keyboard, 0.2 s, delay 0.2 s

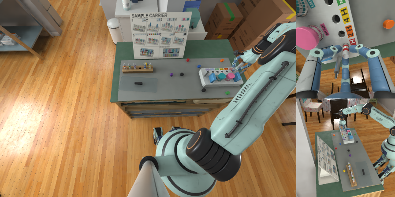R 637 587 466, 1 100 -2, 72 0 69, 21, tips 0 -19 146, 16 9 146, -16 9 146. Base. Camera 1493, 0 93 36, 100 0 0

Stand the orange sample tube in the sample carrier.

> a2 r15
